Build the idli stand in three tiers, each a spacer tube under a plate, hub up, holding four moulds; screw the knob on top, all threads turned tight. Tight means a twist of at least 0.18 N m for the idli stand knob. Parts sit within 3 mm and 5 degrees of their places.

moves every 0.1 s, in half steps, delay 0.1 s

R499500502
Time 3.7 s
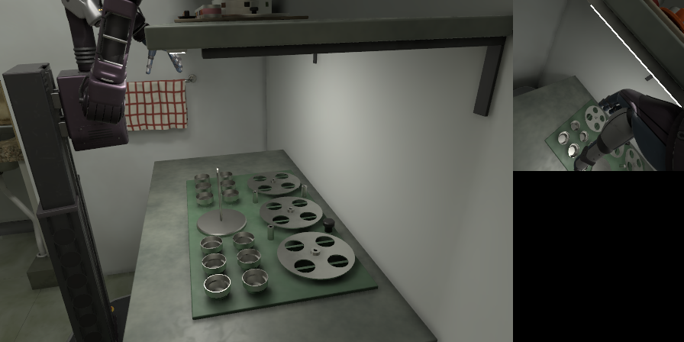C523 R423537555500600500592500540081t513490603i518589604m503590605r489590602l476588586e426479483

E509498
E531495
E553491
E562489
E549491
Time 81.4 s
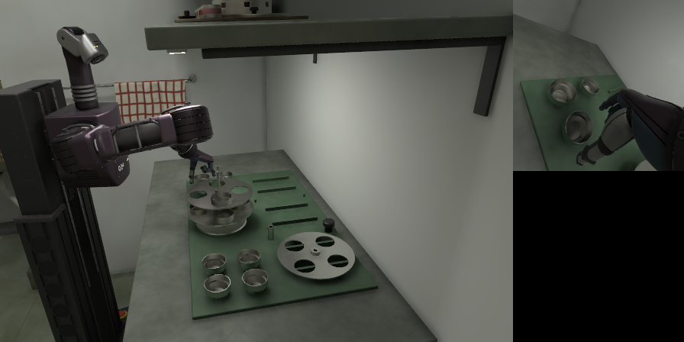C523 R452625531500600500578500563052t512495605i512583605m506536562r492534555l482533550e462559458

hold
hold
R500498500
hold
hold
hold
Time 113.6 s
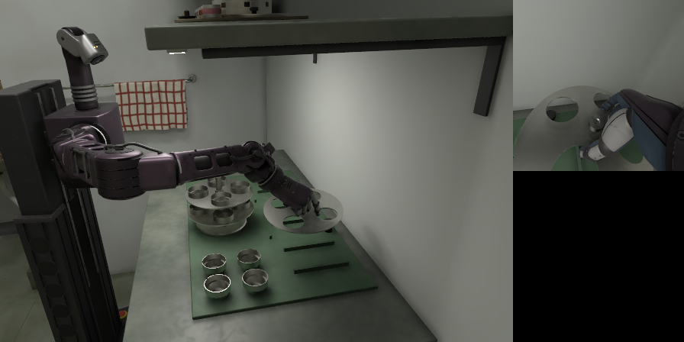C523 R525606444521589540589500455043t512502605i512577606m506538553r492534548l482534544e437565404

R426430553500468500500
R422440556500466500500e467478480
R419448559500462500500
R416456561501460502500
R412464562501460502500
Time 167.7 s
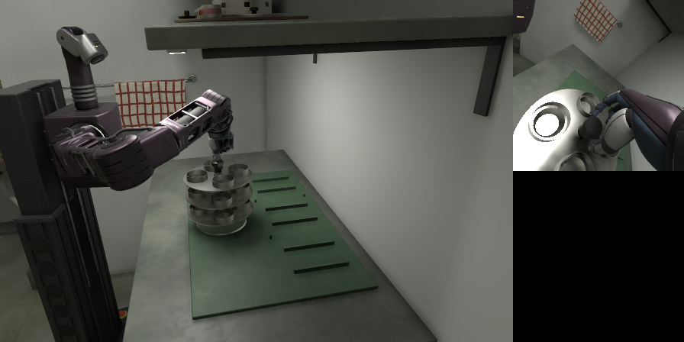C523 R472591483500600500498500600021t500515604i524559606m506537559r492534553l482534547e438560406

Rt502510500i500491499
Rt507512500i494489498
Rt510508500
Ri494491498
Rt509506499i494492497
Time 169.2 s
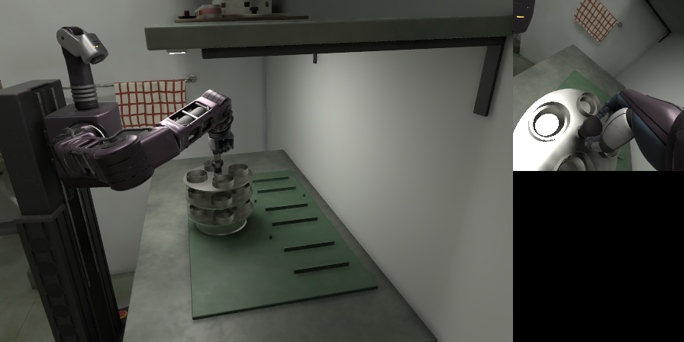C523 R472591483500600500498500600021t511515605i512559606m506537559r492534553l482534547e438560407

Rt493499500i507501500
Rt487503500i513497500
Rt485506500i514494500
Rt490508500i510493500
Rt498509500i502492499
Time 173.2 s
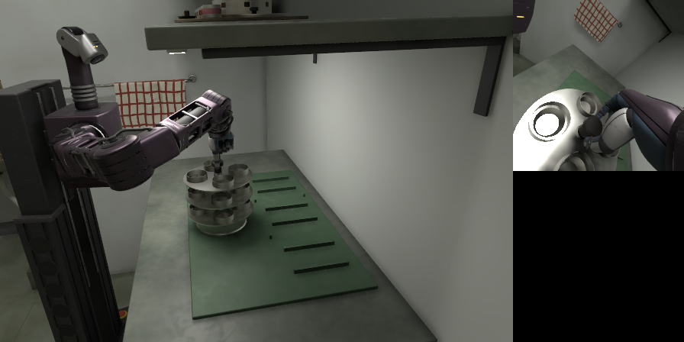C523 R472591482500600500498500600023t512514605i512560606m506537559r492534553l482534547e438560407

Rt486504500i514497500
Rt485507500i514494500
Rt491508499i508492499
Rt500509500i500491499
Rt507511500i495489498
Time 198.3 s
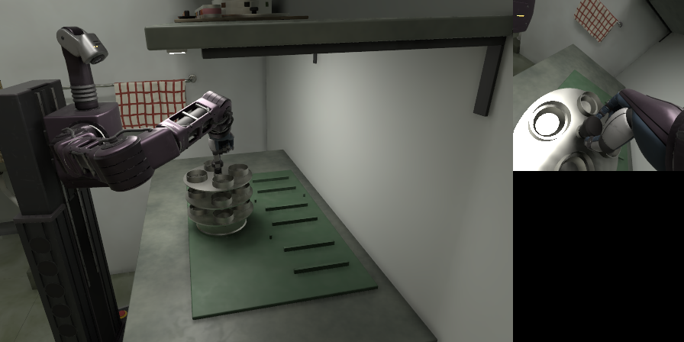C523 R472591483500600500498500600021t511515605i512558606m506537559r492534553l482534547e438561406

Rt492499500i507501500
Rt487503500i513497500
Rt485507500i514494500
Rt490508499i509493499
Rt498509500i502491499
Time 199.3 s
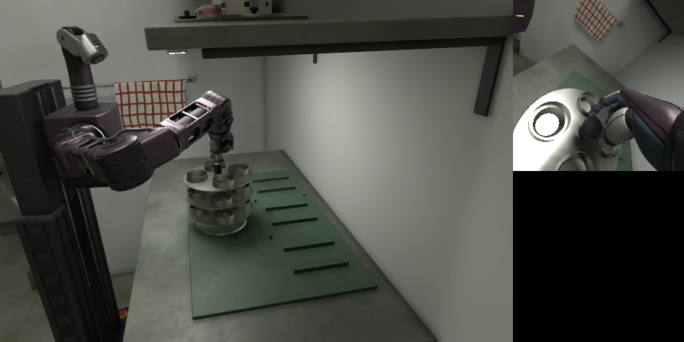C523 R472591483500600500498500600010t498523605i527552606m506537559r492534553l482534547e438561406

Rt511506499i493492497
Rt511506499i492492497
Rt511507499i492492497
Rt511509498i493491497
Rt511510498i495491497
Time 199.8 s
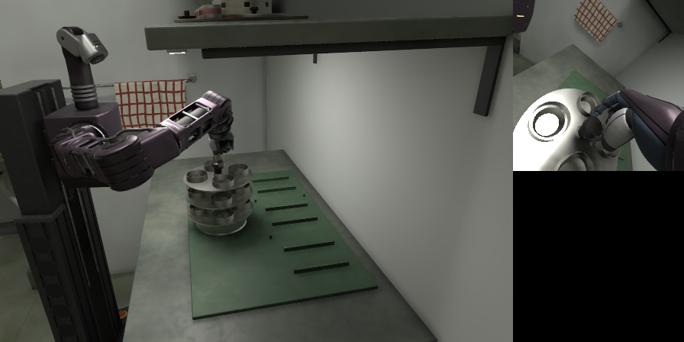C523 R472591483499600500497500600016t504518605i519556606m506537559r492534553l482534547e438561406

Ri497490497
Rt504499500i497501500
Rt502496500i499504500
Ri501504500
Rt496498500i505503500
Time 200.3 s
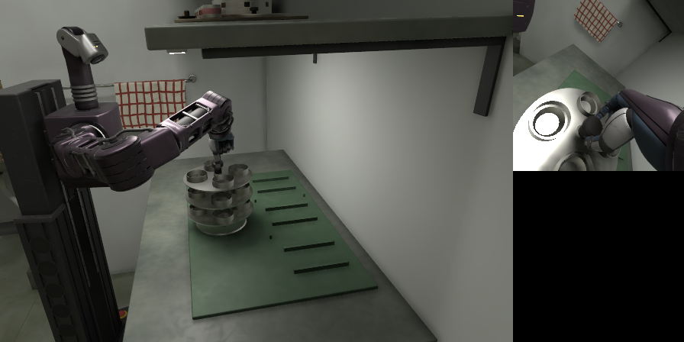C523 R472591482500600500498500600021t511515605i512559606m506537559r492534553l482534547e438561406

Rt489501500i510499500
R499500503t485505500i514495500
Rt487507500i513493500
Rt495508499i506492499
Rt503511499i498490498
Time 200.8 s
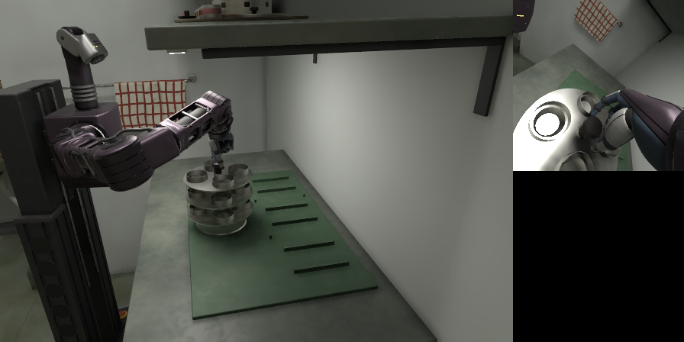C523 R472591483500600500498500600019t497516605i527557606m506537559r492534553l482534547e438561406

Rt508512499i493489497
Rt509507500
Rt509506500i494492498
Rt509506500i494492498
Rt510506499i494492497
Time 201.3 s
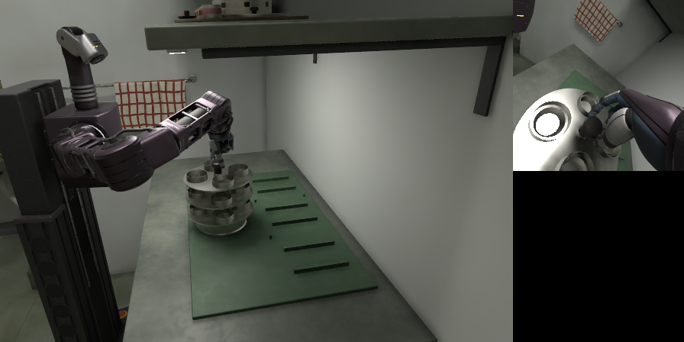C523 R472591483500600500498500600011t499522604i526553605m506537559r492534553l482534547e438561406

Rt510507499i493492497
Rt511507499i493492497
Rt512509498i493492497
Rt511510498i494491497
Ri495491497
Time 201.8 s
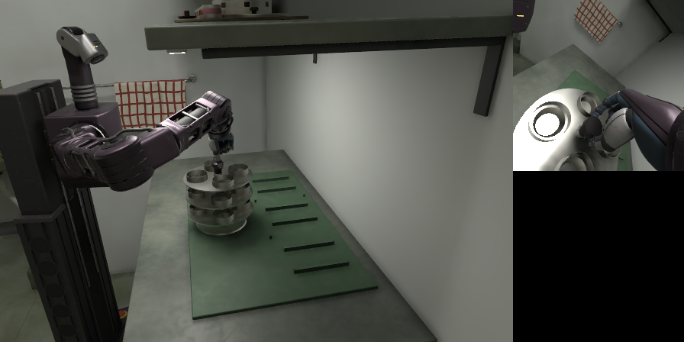C523 R472591483500600500497500600017t506517605i518556606m506537559r492534553l482534547e438561406

Rt504500500i496501500
Rt502498500i498503500
Rt502496499i500505500
Rt499498500i503503500
Rt492500500i509501500
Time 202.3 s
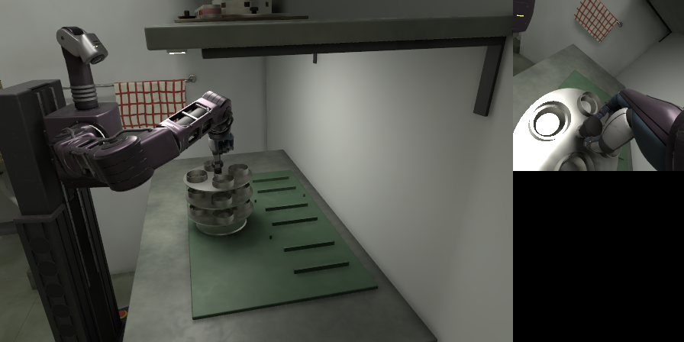C523 R472591483500600500498500600022t512514605i512560606m506537559r492534553l482534547e438561406

Rt486504500i513496500
Rt485507500i514494500
Rt491508500i508493500
Rt500510500i501491499
Rt507512500i495489498
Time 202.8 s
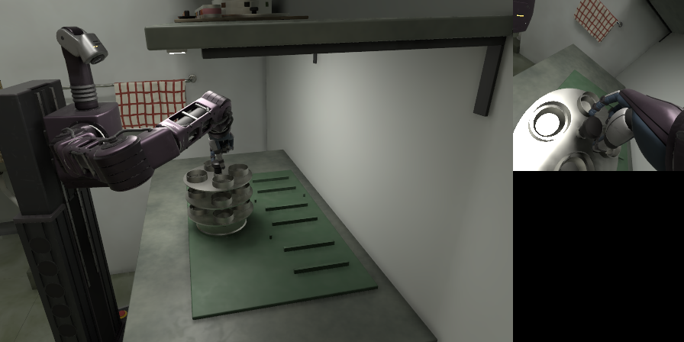C523 R472591483500600500498500600017t496518605i528556606m506537559r492534553l482534547e438561406

Rt508511499i493489497
Rt509507500i494491498
Ri494491497
Rt510505499i493492497
Rt511506499i493492497
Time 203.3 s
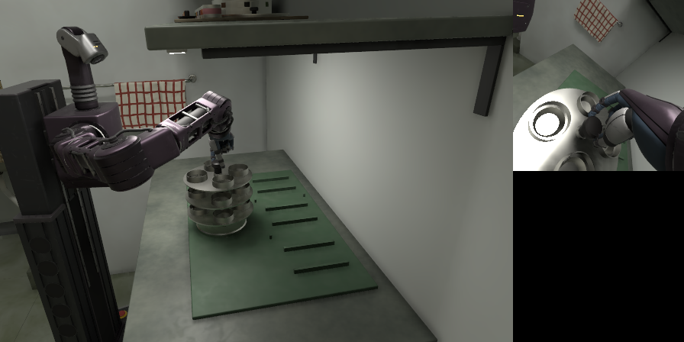C523 R472591483500600500498500600011t499522605i526553606m506537559r492534553l482534547e438561406

Rt512507499i493492497
Rt512508498i493492497
Rt511509498i493491497
Rt510510498
Rt508511498i497490497
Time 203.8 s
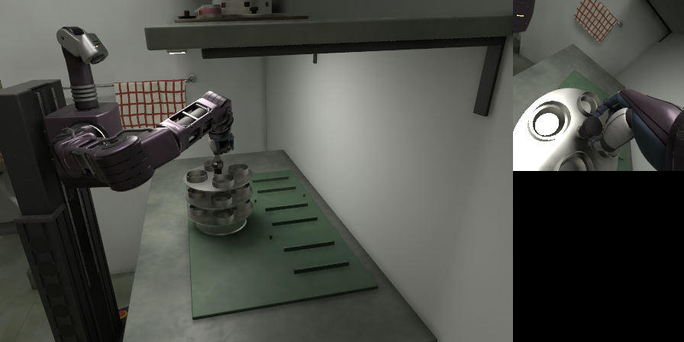C523 R472592483499600500498500600017t507517605i516557606m506537559r492534553l482534547e438561406

Rt504499500i498502500
Rt502496500i499505500
Rt500496500i501504500
Rt494498500i506502500
Rt488502500i512498500
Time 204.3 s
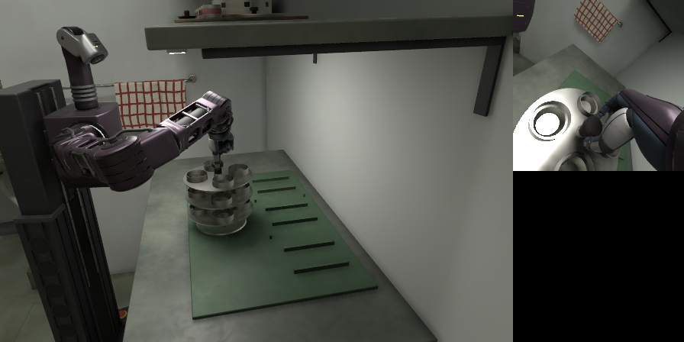C523 R472591483500600500498500600023t512514605i513561606m506537559r492534553l482534547e438561406

Rt485506500i515494500
Rt489508499i511493499
Rt496509499i503492499
Rt504511499i496490498
Rt508511500i494489498
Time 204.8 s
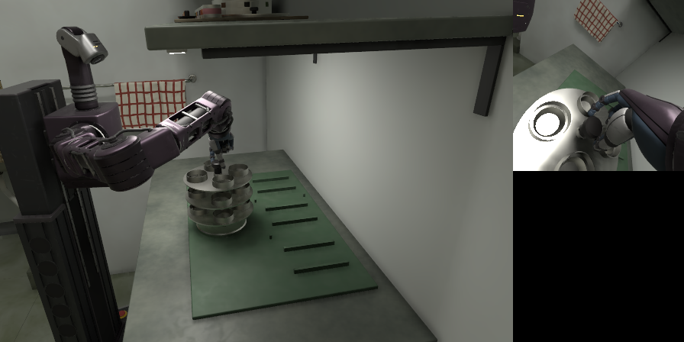C523 R472591483500600500498500600014t496520604i529554605m506537559r492534553l482534547e438561406

Rt509507500i494491498
Rt509506500
Rt510506499i494492497
Rt510506499i493492497
Rt511507499i493493497
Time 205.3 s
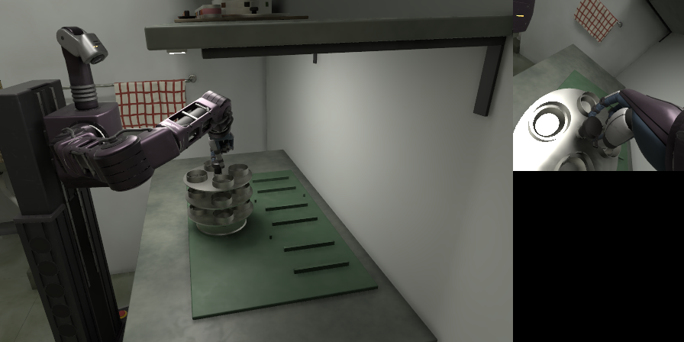C523 R472591483500600500498500600012t499521604i525553606m506537559r492534553l482534547e438561406

R498500501t512508499i493492497
Rt511509498i493492497
Rt511510498i494491497
hold
Rt504500500i497501500
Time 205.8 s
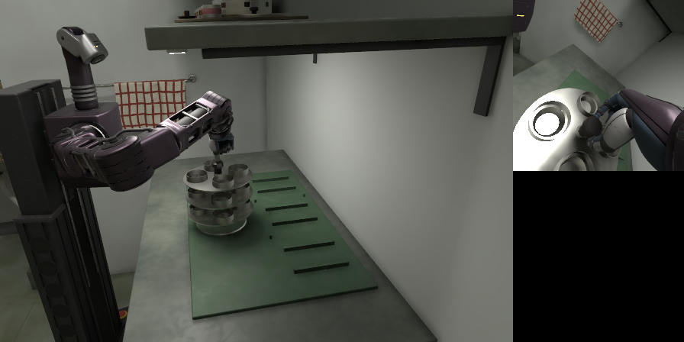C523 R472592483500600500498500600018t508517605i515557605m506537559r492534553l482534547e438561406

Rt502497500i499504500
Rt502496500i500505500
Rt498497500i504503500
Rt491500500i510500500
Rt485504500i514495500
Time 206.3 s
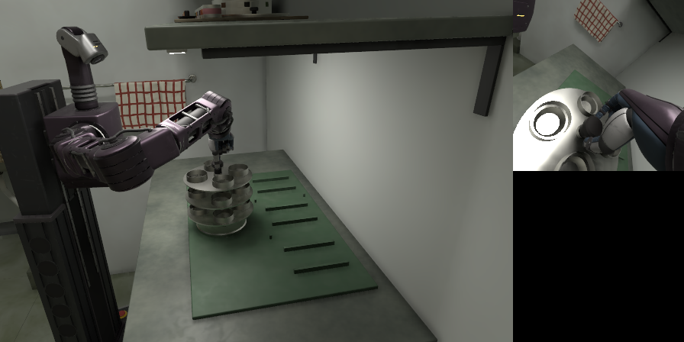C523 R472592482500600500498500600024t512513605i513561605m506537559r492534553l482534547e438561406

Rt485507500i513493500
Rt493508500i507492500
Rt502511500i499491499
Rt508512500i494489498
Rt510508500i494490498
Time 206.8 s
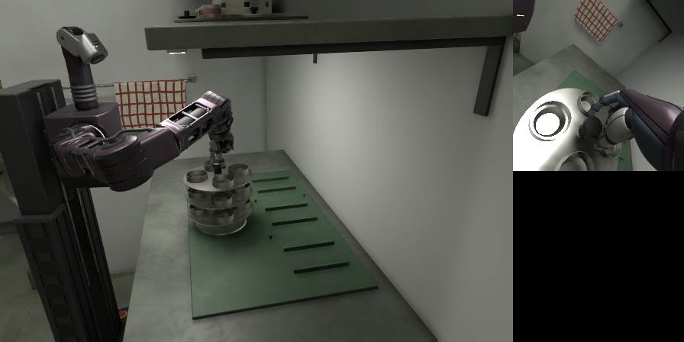C523 R472592482500600500498500600012t496521605i528553606m506537559r492534553l482534547e438561406

Ri494491498
Rt509506499i494492497
Rt509506499i493492497
Rt510507498i493492496
Rt511507499i493492497
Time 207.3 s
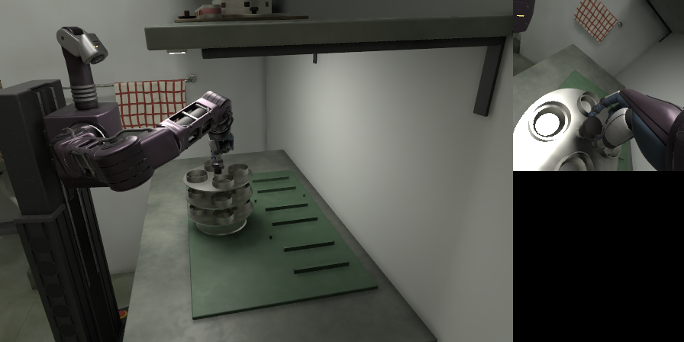C523 R472592483499600500498500600013t501521605i525554606m506537559r492534553l482534547e438561406

Rt511508498i493492497
Rt510509498i493491497
Rt509511497
Rt504500500i496500500
Rt502498500i498503500
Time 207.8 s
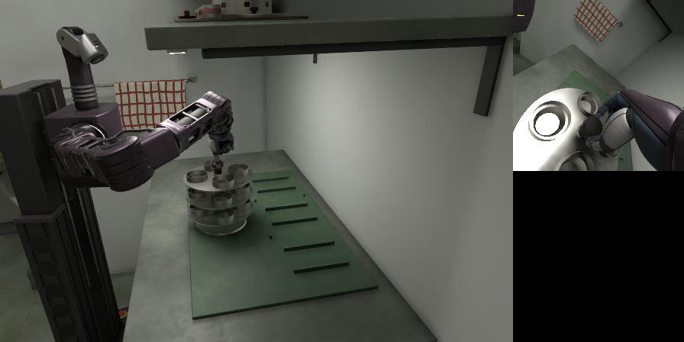C523 R472592483499600500498500600018t510517605i514557605m506537559r492534553l482534547e438561406

Rt501496500i499505500
Rt499497500i502503500
Rt493499500i507501500
Rt487503500i513497500
Rt485506500i514494500
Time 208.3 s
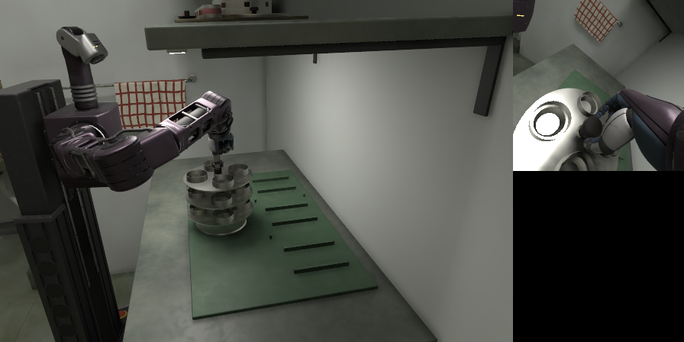C523 R472592482500600500498500600024t510513605i515561606m506537559r492534553l482534547e438561406

Rt490508500i510493500
Rt498509500i502491499
Rt506512500i496489498
Rt508512499i493489497
Rt509507500
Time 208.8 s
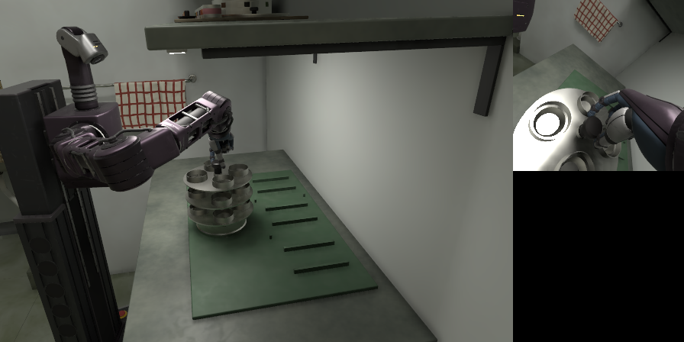C523 R472592483500600500498500600010t497522605i528552605m506537559r492534553l482534547e438561406

Ri494492497
Rt510506499i494492497
Rt511506499i493492497
Rt511507498i492492497
Rt512508498i493492497
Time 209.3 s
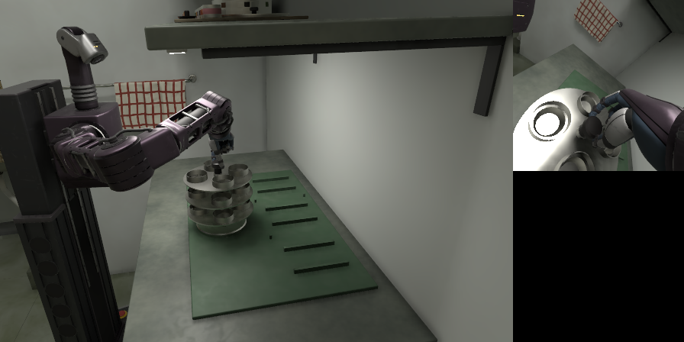C523 R472592483500600500498500600013t501521605i524554606m506537559r492534553l482534547e438561406

Rt511509498i493491497
Rt510510498
Rt509511498i497490497
Rt503499500i497501500
Rt502496500i498504500
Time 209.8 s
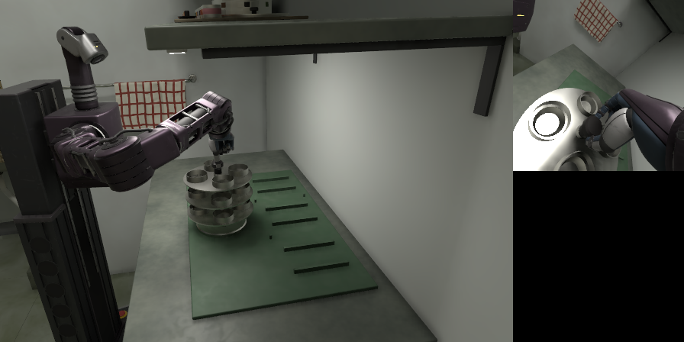C523 R472592483500600500498500600018t510517605i514557605m506537559r492534553l482534547e438561406

Ri500505500
R497500503t496498500i505503500
Rt489501500i511499500
Rt485505500i515495500
Rt487507500i513493500
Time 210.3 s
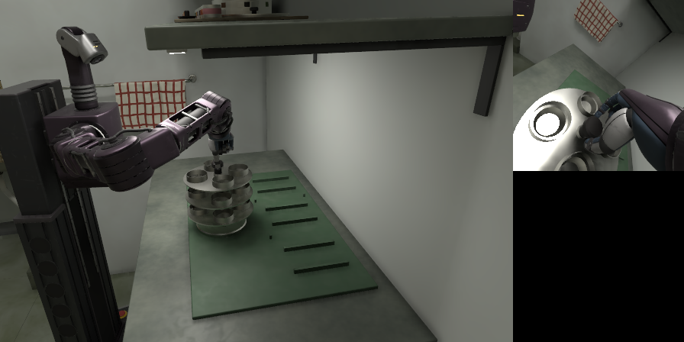C523 R472592483500600500498500600024t508513605i517561606m506537559r492534553l482534547e438561406

Rt495509499i505492499
Rt503511499i498490498
Rt508512499i493488497
Rt509507500i494491498
Rt509506500i494492498
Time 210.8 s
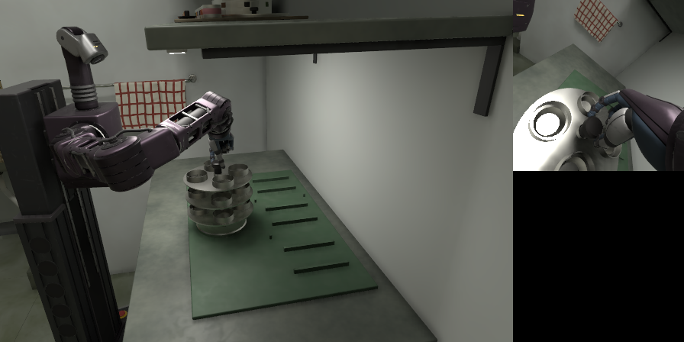C523 R472592483500600500498500600009t498523604i527552605m506537559r492534553l482534547e438561406

Rt509506500i494492498
Rt510506499i494493497
Rt511507499i493493497
Rt511508499i492493497
Rt511509498i492492497
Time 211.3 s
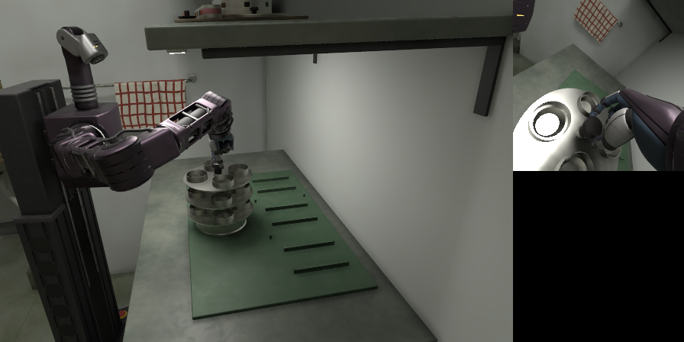C523 R472592483500600500498500600014t502520604i523554605m506537559r492534553l482534547e439561406

Rt511510498i494491497
Ri496490497
Rt505511498i499491498
Rt503506499i500496499
Rt502499499i500503500
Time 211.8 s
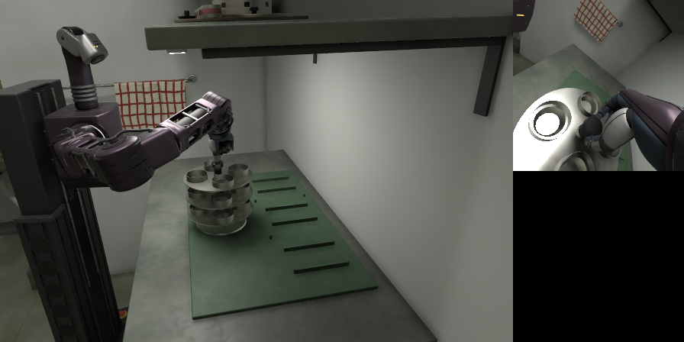C523 R472592483500600500498500600019t511516605i513557605m506537559r492534553l482534547e438561406

Rt501496500i499505500
hold
Rt501498500
hold
hold
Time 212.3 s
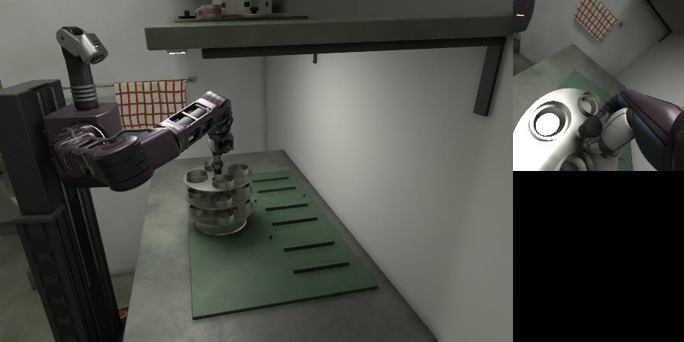C523 R472592483500600500498500600025t512512604i512562605m506537559r492534553l482534547e438561406

hold
Rt500502500i500502500m500499503r500500502l500500501
Rm499499504l500499503
Rt500504500i500495500r500500502
Rt500505500
Rt500505500
Rt500500499i500494500
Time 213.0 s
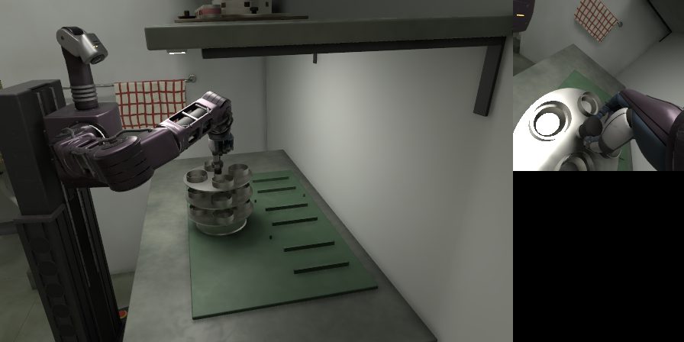C523 R472592483500600500498500600020t513515605i512559606m505536562r492534555l482533550e438561406

Rt500501500i500498500
Rt500506499i501494498m500500499r500500499l501500499
Rt501512498i502491497m500500497r500500497l501500498
hold
Rm500500497l501500498
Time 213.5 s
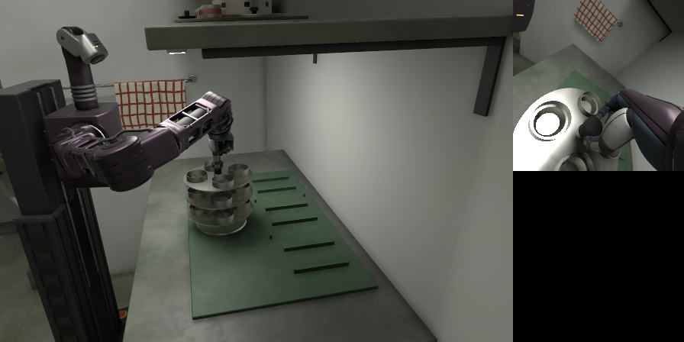C523 R472592483500600500498500600019t513516604i513557605m505536560r492534554l482533549e438561406

Rm500500497r500500498l500500498
Rt501509499i501491498r500500498
Rm500500497r500500498l500500498
hold
Rt501510498m500500497r500500498l500501498
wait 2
Rm500501499r500501498l500501498
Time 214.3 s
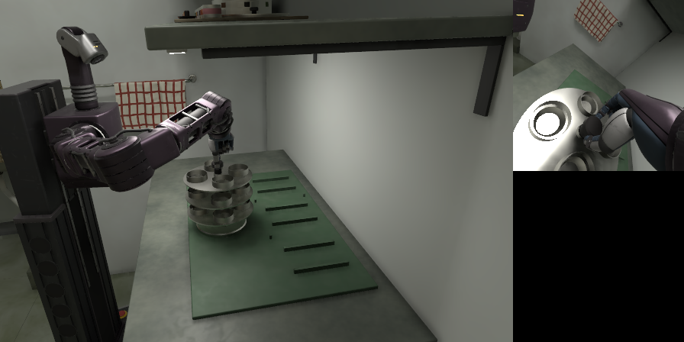C523 R472592483500600500498500600018t513516604i513557605m505536554r492534549l482534545e438561406

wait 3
Rt501506499i501494499m500500501r500500501l500500501
Rt500497500i500503500m500500502r500500502
Rt499495500i501505500l500499502
Rt494497500i506504500m500500502r500499502
Rt488501500i511500500m500500502r500499502l501499502
Rt485505500i515495500
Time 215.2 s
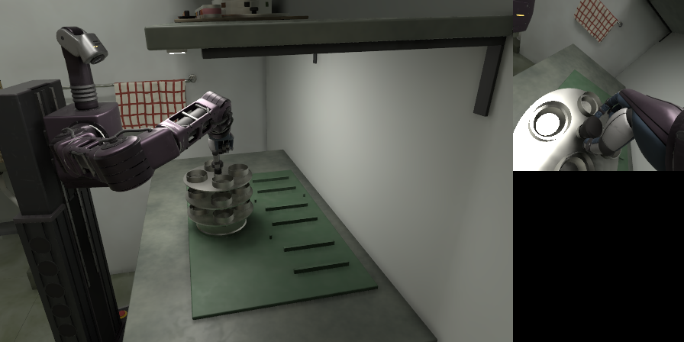C523 R472592483500600500498500600025t510512604i516561605m505537556r492534550l482534545e438561406

Rt488508500i511493500m500500502r500500502
Rt495509500i504492499l500500501
Rt503511500i497490498
Rt508511500i494488498m500500501r500500501
Rt509507500i494491498
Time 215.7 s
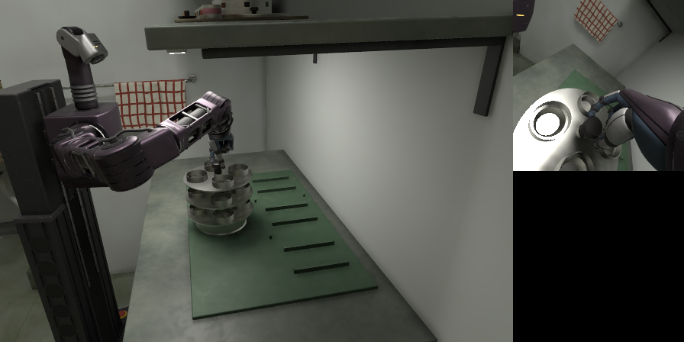C523 R472592483500600500498500600010t497522604i528552605m505537558r492534552l482534547e438561406

Rt509506500
Rt509506499i493492497
Rt511506499i493493497
Rt511506499i492493497l500500501
Rt512506499i492493497m500500501
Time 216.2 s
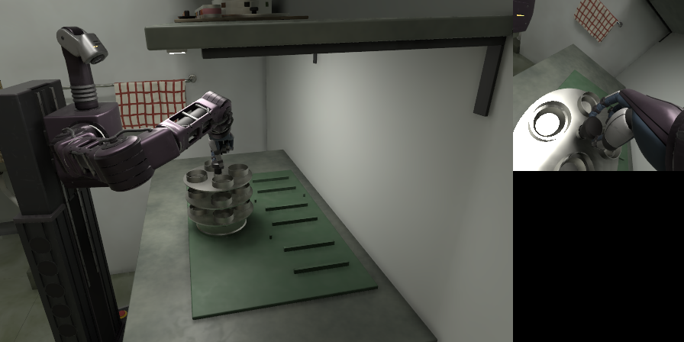C523 R472592483499600500497500600013t501520604i524554605m505537558r492534553l482534547e439561406

Rt512508498i492492497
Rt512509498i494491497
Rr500500501
Rt506499500i497501500
Rt505497500i499504500
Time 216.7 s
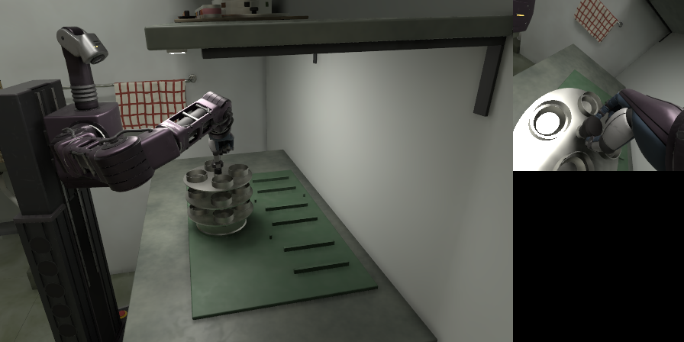C523 R472592483500600500497500600019t510516604i513557605m505537559r492534553l482534548e438561406

Rt504496500i499505500
Rt499497500i502503500
Rt490499500i509500500
Rt484504500i515496500
Rt484507500i515494500
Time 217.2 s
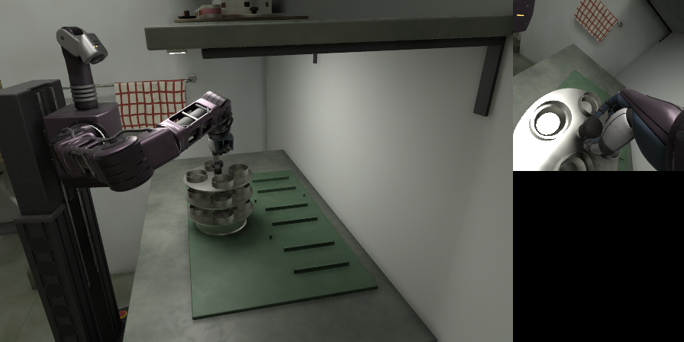C523 R472592483500600500498500600025t508512605i518561605m505537559r492534554l482534548e438561406

Rt491508500i508493500
Rt500510500i500491499
Rt507512500i495488498
Rt508511499i494489497
Rt508506500i494492498
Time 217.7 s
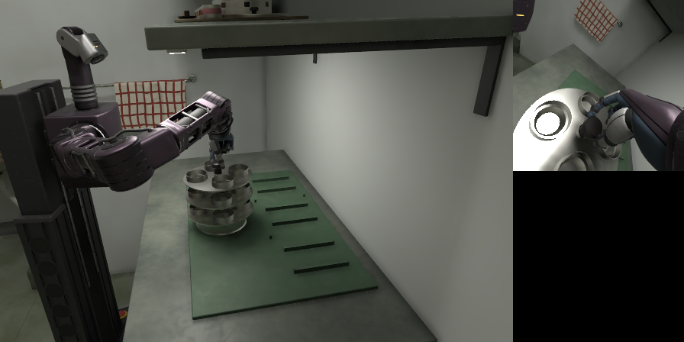C523 R472592483500600500498500600010t498522605i528551605m505537559r492534554l482534548e438561406

Rt509506499i493493497
Rt510505499i493493497
Rt511506499i492493497
Rt512506499i492493497
Rt513507498i492492497
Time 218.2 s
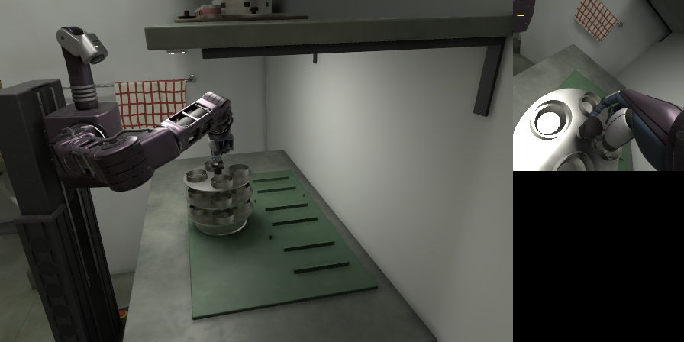C523 R472592483499600500497500600014t502519604i522554605m505537559r492534554l482534548e438561406

Rt513509498i494491497
Rt512510498i495491497
hold
Rt507507499i498494498
Rt506500500i498501500
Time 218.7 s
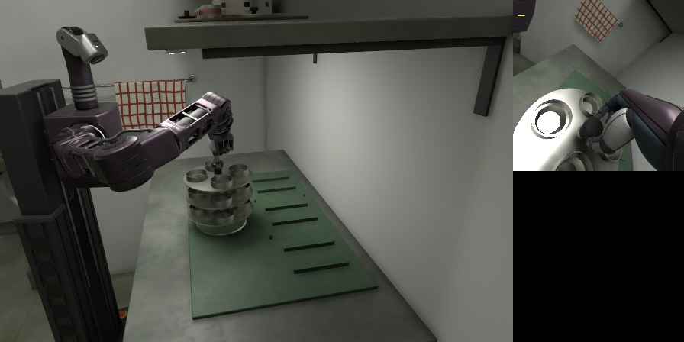C523 R472592483500600500497500600018t509516604i514556605m505537559r492534554l482534548e439561406

Rt506495500i498505500
hold
Rt502497500
Rt499499500i500501500
Ri501500500
Rt500501500i500501500
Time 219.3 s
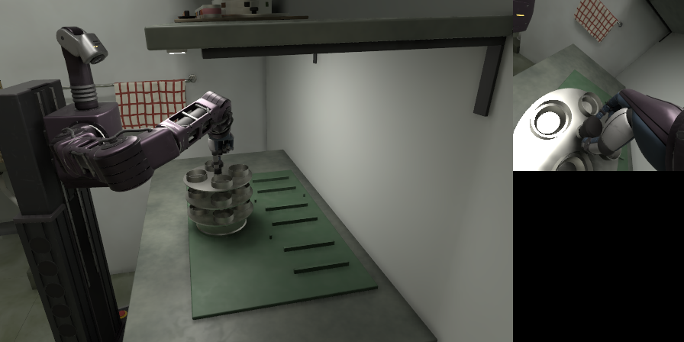C523 R472592483500600500498500600026t513511604i512561605m505537559r492534554l482534548e438561406

Rt499502500i500502500m500500501r500500501l500500501
Rt499502500i500503500m500499503r500500502
Rt499502500l500500501
R498500501500502500500t500512500i501488500l501499502
R498500501500504500500t500512500i501488500
R499500503500506500500t500501500i500495500
R499500503500506500500t501509498i501493497m500500499r500500499l500500499
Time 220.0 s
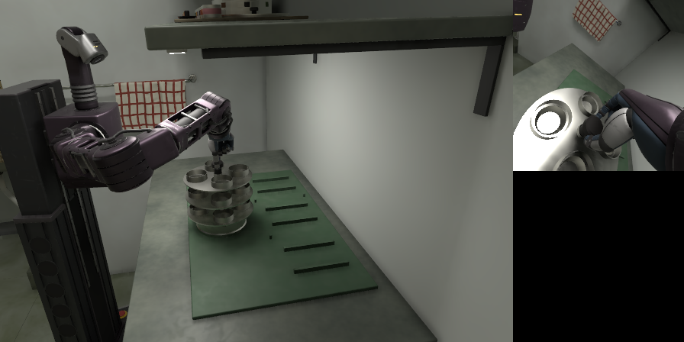C523 R472592482500600500500500600019t512517605i513559606m505536562r492534556l482533550e438561406

R499500503500506500500t503523493i503480492m500500498r500500498l500500498
R499500503499506498500t504535486i505470486m500500497r500500497
R497498503499508498500i505471487m500500497l500500498
R497498503500514500500t505536486i505469486m500500497r500500497l501500498
R497498503500522500500t506535486m500500497
